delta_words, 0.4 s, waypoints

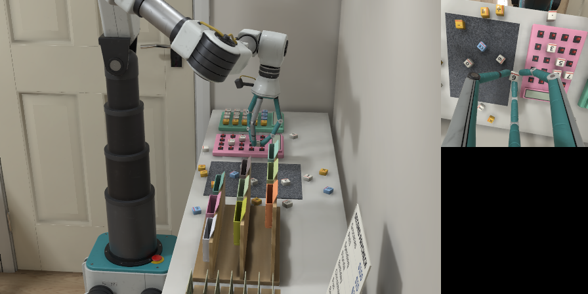R 106 782 1773, -15 99 -6, 44 12 89, 22, tips 0 -17 200, 15 10 200, -15 9 199. Base. Camera 853, 0 41 91, 100 0 0

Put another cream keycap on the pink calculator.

R left 40 down 10 away 84 ccw 6 tipright 1 close 15t500503499i496497499m502499500 B500500500
